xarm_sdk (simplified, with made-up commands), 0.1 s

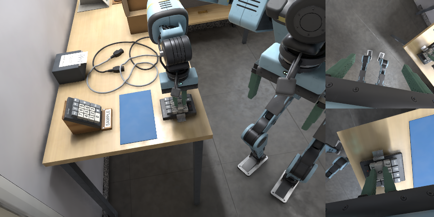R 436 -280 64, 0 0 -100, 81 -58 0, 16. L 432 13 271, 0 0 -100, 0 -100 0, 110. Base. Camera 787 105 663, -37 -52 -77, -73 68 -10
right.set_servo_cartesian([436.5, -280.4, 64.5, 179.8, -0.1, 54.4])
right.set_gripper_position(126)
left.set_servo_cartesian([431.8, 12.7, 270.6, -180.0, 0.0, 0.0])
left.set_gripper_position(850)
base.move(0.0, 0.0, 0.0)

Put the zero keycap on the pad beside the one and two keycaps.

right.set_servo_cartesian([408.3, -264.8, 58.5, 180.2, 0.0, 54.4])
right.set_gripper_position(3)
left.set_servo_cartesian([432.0, 12.7, 270.6, -180.0, 0.0, 0.0])
base.move(-0.1, -0.1, 0.0)
